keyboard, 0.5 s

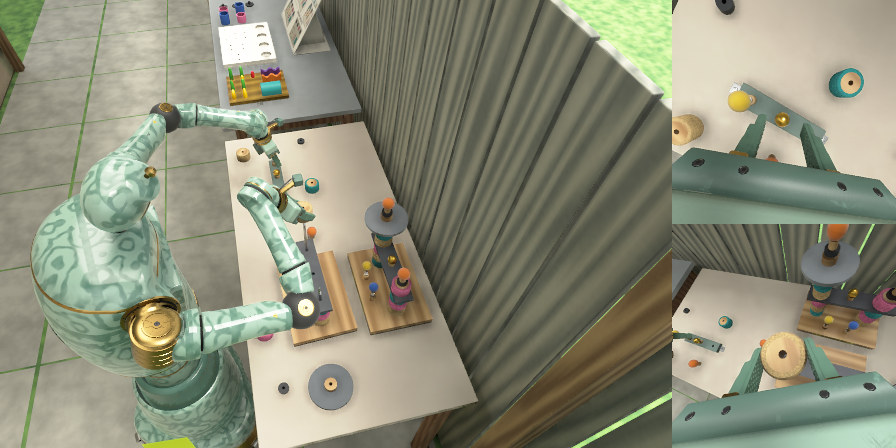R -91 969 813, 48 77 43, 66 0 -75, 54. L -232 1197 1258, 22 97 13, 51 0 -86, 48. Base. Camera 1309, 0 79 62, 100 0 0

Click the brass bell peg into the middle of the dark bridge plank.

R> f9 x13
